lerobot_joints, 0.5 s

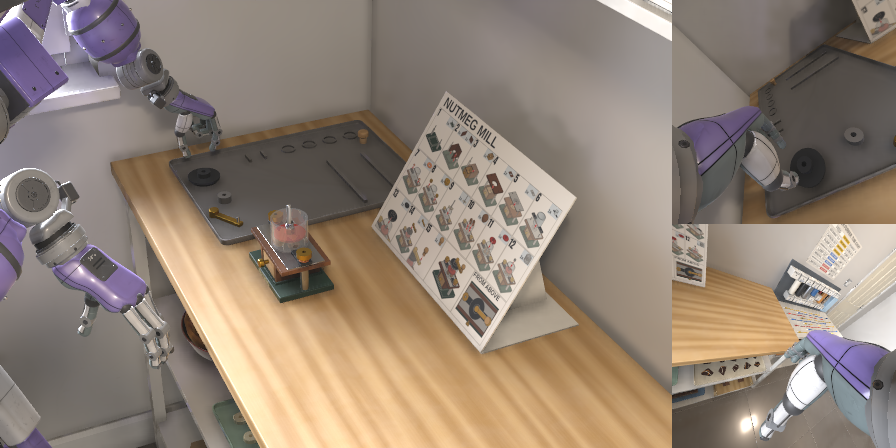R joints 96 51 -57 130 -121 100 -114, 457 -154 264, 0 0 -100, 100 0 0, 96, tips 15 -12 123, 21 106 124, 4 106 125, -13 107 122. L joints 61 125 -103 106 -7 -9 133, 140 651 73, 0 0 -100, -64 -77 0, 25, tips 15 -19 124, 15 -75 125, 6 -43 74, -10 -40 66. Torso joints 465. Base. Camera 1096 -1062 1120, -30 79 -54, 93 36 0
{"right_j1.pos": 95.9, "right_j2.pos": 51.4, "right_j3.pos": -57.0, "right_j4.pos": 129.9, "right_j5.pos": -121.0, "right_j6.pos": 99.7, "right_j7.pos": -113.9, "right_grip.pos": 100, "right_thumb_x.pos": 14.9, "right_thumb_y.pos": -12.0, "right_thumb_z.pos": 123.1, "right_index_x.pos": 21.1, "right_index_y.pos": 105.7, "right_index_z.pos": 124.2, "right_middle_x.pos": 3.9, "right_middle_y.pos": 106.3, "right_middle_z.pos": 125.3, "right_ring_x.pos": -12.5, "right_ring_y.pos": 106.7, "right_ring_z.pos": 121.6, "left_j1.pos": 61.5, "left_j2.pos": 124.9, "left_j3.pos": -103.5, "left_j4.pos": 106.1, "left_j5.pos": -6.8, "left_j6.pos": -9.4, "left_j7.pos": 132.6, "left_grip.pos": 26, "left_thumb_x.pos": 15.0, "left_thumb_y.pos": -18.9, "left_thumb_z.pos": 124.5, "left_index_x.pos": 15.5, "left_index_y.pos": -74.8, "left_index_z.pos": 125.1, "left_middle_x.pos": 6.2, "left_middle_y.pos": -43.2, "left_middle_z.pos": 73.9, "left_ring_x.pos": -9.9, "left_ring_y.pos": -40.3, "left_ring_z.pos": 66.0, "t1.pos": 465.2, "forward.pos": 0.0, "left.pos": 0.0, "turn_left.pos": 0.0}

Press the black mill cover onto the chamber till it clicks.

{"right_j1.pos": 95.9, "right_j2.pos": 51.4, "right_j3.pos": -57.0, "right_j4.pos": 129.8, "right_j5.pos": -121.0, "right_j6.pos": 99.8, "right_j7.pos": -113.8, "right_grip.pos": 100, "right_thumb_x.pos": 14.9, "right_thumb_y.pos": -12.0, "right_thumb_z.pos": 123.1, "right_index_x.pos": 21.1, "right_index_y.pos": 105.6, "right_index_z.pos": 124.3, "right_middle_x.pos": 3.9, "right_middle_y.pos": 106.3, "right_middle_z.pos": 125.3, "right_ring_x.pos": -12.6, "right_ring_y.pos": 106.7, "right_ring_z.pos": 121.6, "left_j1.pos": 63.4, "left_j2.pos": 121.9, "left_j3.pos": -105.6, "left_j4.pos": 105.6, "left_j5.pos": -7.0, "left_j6.pos": -12.3, "left_j7.pos": 132.4, "left_grip.pos": 26, "left_thumb_x.pos": 15.1, "left_thumb_y.pos": -18.3, "left_thumb_z.pos": 124.4, "left_index_x.pos": 15.5, "left_index_y.pos": -74.9, "left_index_z.pos": 125.1, "left_middle_x.pos": 6.1, "left_middle_y.pos": -43.2, "left_middle_z.pos": 74.0, "left_ring_x.pos": -10.3, "left_ring_y.pos": -40.6, "left_ring_z.pos": 65.7, "t1.pos": 465.2, "forward.pos": 0.0, "left.pos": 0.3, "turn_left.pos": 0.0}
